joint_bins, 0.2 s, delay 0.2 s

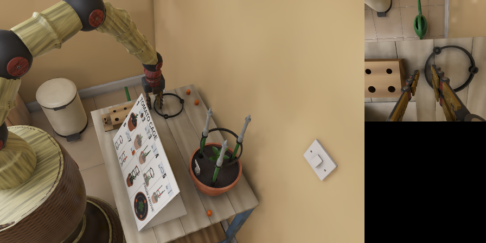R joints -4 42 35 74 1 28 116, 648 48 736, 0 1 -100, 92 -39 0, 32. Torso joints 251. Base. Camera 104 -633 1838, 42 39 -82, 72 -70 4

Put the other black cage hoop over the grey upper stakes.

129 128 128 128 128 128 127 62 128 128 128 128
